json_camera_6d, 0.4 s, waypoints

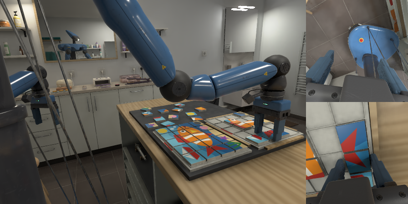R 394 107 592, 6 97 25, 37 21 -91, 56. L -491 92 801, 6 97 25, 97 1 -26, 94. Base. Camera 1172, -6 -97 -25
{"right": {"position": [0.394, 0.107, 0.592], "rotation": [0.929, -0.142, 0.342, 0.366, 0.211, -0.906], "gripper": 0.056}, "left": {"position": [-0.491, 0.092, 0.801], "rotation": [0.250, -0.255, 0.934, 0.967, 0.007, -0.256], "gripper": 0.094}, "base": [0.000, 0.000, 0.000]}

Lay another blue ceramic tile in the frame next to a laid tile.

{"right": {"position": [0.381, 0.087, 0.596], "rotation": [0.929, -0.143, 0.342, 0.366, 0.211, -0.906], "gripper": 0.056}, "left": {"position": [-0.491, 0.092, 0.801], "rotation": [0.250, -0.256, 0.934, 0.967, 0.007, -0.256], "gripper": 0.094}, "base": [0.000, 0.000, -0.001]}
